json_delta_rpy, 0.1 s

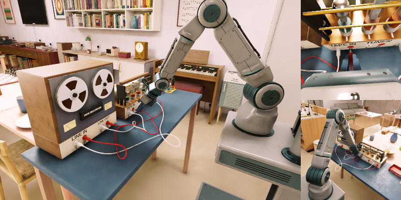R 606 81 851, 57 1 -82, 1 -100 0, 11. Base. Camera 138 806 1264, 45 -81 -38, -87 -49 3

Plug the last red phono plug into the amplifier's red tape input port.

{"arm": {"position": {"x": 3.9, "y": 0.3, "z": -0.4}, "grip": 0.00}}
